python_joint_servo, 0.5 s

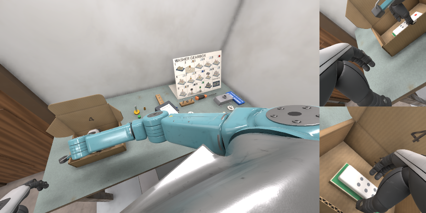R joints 56 -10 -82 60 13 -82 90, 498 81 44, 0 0 -100, 97 -26 0, 59, tips 15 10 124, 21 84 125, 4 84 125. L joints -11 27 7 139 27 -85 7, 349 282 131, 0 0 -100, -99 17 0, 73, tips 15 -3 124, 21 -90 125, 4 -91 125. Torso joints 369. Base. Head -35 49. Camera 112 -45 623, 54 -38 -75, -58 -82 0
right.servo_j([0.979, -0.180, -1.432, 1.050, 0.220, -1.424, 1.576])
right.gripper.move(0.059)
right.move_thumb(0.015, 0.010, 0.124)
right.move_index(0.021, 0.084, 0.125)
right.move_middle(0.004, 0.084, 0.125)
left.servo_j([-0.185, 0.465, 0.121, 2.433, 0.478, -1.476, 0.127])
left.gripper.move(0.073)
left.move_thumb(0.015, -0.003, 0.124)
left.move_index(0.021, -0.090, 0.125)
left.move_middle(0.004, -0.091, 0.125)
torso.move(0.369)
base.move(0.000, 0.000, 0.000)
head.move(-0.618, 0.851)

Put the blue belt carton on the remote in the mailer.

right.servo_j([1.128, 0.069, -1.523, 1.619, 0.405, -1.727, 1.729])
right.gripper.move(0.074)
right.move_thumb(0.015, 0.002, 0.124)
right.move_index(0.021, 0.092, 0.125)
right.move_middle(0.004, 0.091, 0.125)
left.servo_j([-0.185, 0.465, 0.120, 2.432, 0.477, -1.474, 0.126])
